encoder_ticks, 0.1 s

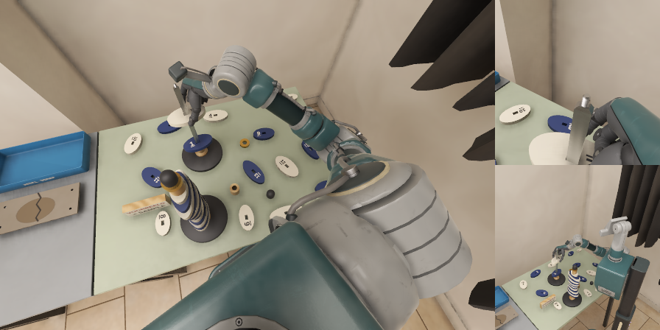R joints 24 41 -19 125 43 -80 58, 511 -115 224, 6 48 -88, 99 -13 0, 34, tips 15 13 125, 14 80 125, 7 45 63, -10 43 56, -22 42 51. Torso joints 713. Base. Head -34 63. Camera 105 -40 654, 37 -25 -89, -57 -82 0
2318,2510,1833,3472,2538,1139,2704,34,15,13,125,14,80,125,7,45,63,-10,43,56,-22,42,51,713,0,0,2048,1656,2765

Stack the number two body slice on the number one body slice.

2239,2502,1820,3441,2485,1230,2678,19,16,35,121,18,59,122,7,44,63,-10,43,56,-21,42,51,713,0,0,2048,1657,2765
